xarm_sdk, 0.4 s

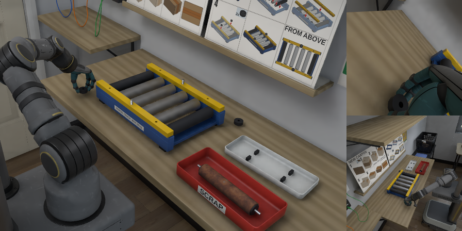R 365 451 29, 0 -1 -100, 100 -3 0, 24, tips 13 19 104, 18 55 105, 3 57 105. Base. Camera -259 -650 766, 58 59 -56, 74 -68 5
arm.set_servo_cartesian([364.6, 450.7, 29.3, -179.9, 0.4, 88.2])
arm.set_gripper_position(258)
arm.move_thumb(12.7, 18.8, 104.3)
arm.move_index(18.3, 55.2, 105.4)
arm.move_middle(3.3, 56.5, 105.3)
base.move(0.0, 0.0, 0.0)

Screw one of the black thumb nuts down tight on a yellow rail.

arm.set_servo_cartesian([364.1, 450.4, 56.9, -179.9, 0.4, 88.2])
arm.set_gripper_position(104)
arm.move_thumb(13.8, 35.8, 99.8)
arm.move_index(17.6, 44.6, 102.4)
arm.move_middle(3.6, 49.5, 103.3)
base.move(0.1, 0.0, 0.0)
